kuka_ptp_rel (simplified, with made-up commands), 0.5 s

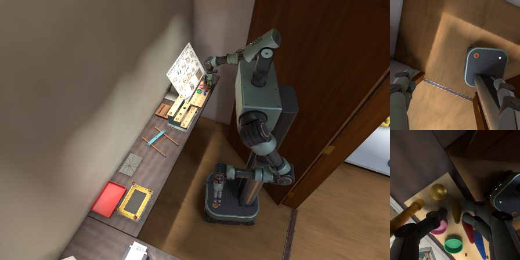R joints -17 56 62 68 -59 -159, 268 -652 42, 0 0 -100, -66 75 0, 24, tips 0 -21 146, 12 20 147, -12 20 147. L joints -43 8 126 1 -83 97, 186 281 73, 0 9 -100, 3 -100 -9, 126, tips 0 75 145, 12 -74 147, -12 -74 147. Torso joints 929. Base. Camera 292 873 1513, 3 -59 -81, -100 -7 1

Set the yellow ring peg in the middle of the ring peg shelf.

R: PTP_REL {A1 1.25, A2 -1.10, A3 -1.53, A4 -0.92, A5 0.00, A6 -1.04}
R: GRIP(19.4)
R: SET_thumb({thumb_x 0.0, thumb_y 4.2, thumb_z 0.0})
R: SET_index({index_x 0.0, index_y -5.1, index_z 0.0})
R: SET_middle({middle_x 0.0, middle_y -3.9, middle_z 0.0})
